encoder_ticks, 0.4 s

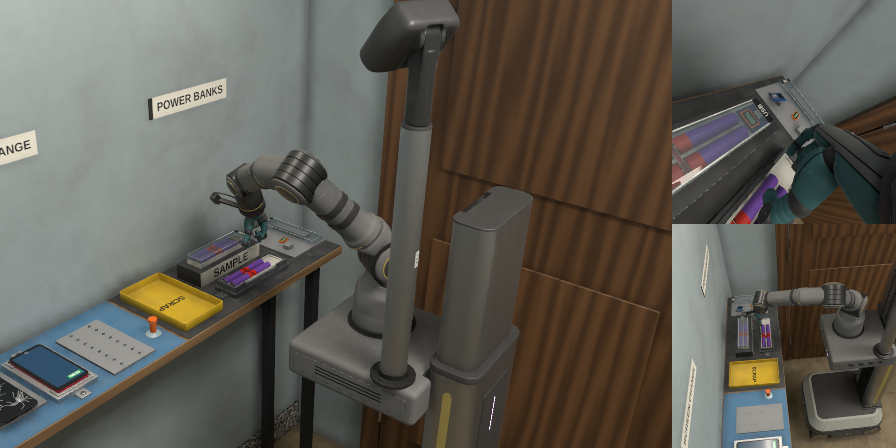R joints -54 43 -69 107 19 48 66, 478 -68 68, 0 18 -98, 13 -98 -18, 31, tips 13 8 93, 13 67 92, 6 37 62. Torso joints 547. Base. Camera -626 1266 953, 49 -76 -43, -83 -56 5
1432,2540,1263,3262,2264,2595,2795,31,13,8,93,13,67,92,6,37,62,547,0,0,2048

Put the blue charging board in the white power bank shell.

1677,2478,1410,3169,2299,2538,2499,11,14,23,91,14,56,92,6,37,61,547,0,0,2048
